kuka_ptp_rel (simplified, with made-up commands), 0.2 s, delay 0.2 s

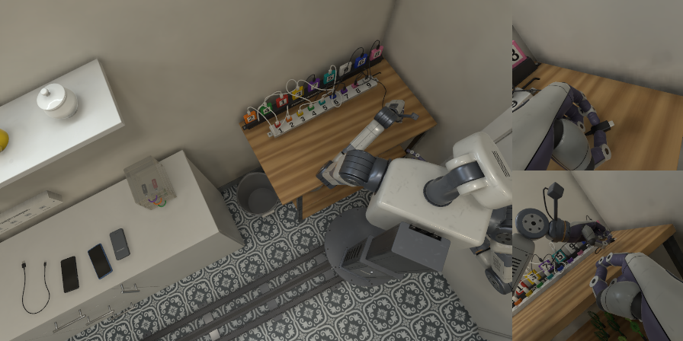R joints -19 32 -41 116 -44 10 128, 295 37 857, -3 98 -20, 98 7 17, 0, tips 33 78 94, 29 110 122, 6 40 64, -10 37 59, -22 37 54. L joints 6 16 -18 117 11 -71 42, 519 120 854, 12 -38 -92, -98 -17 -6, 3, tips 19 -34 106, 18 -57 108, 6 -45 62, -10 -43 56, -22 -42 51. Torso joints 722. Base. Camera -323 255 2256, 23 25 -94, 42 -90 -13

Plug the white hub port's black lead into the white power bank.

R: PTP_REL {A1 -0.09, A2 0.01, A3 0.10, A4 0.02, A5 0.03, A6 0.09, A7 -0.03}
L: PTP_REL {A1 1.84, A2 9.19, A3 0.45, A4 -0.70, A5 8.36, A6 7.24, A7 -12.78}
L: GRIP(0.0)
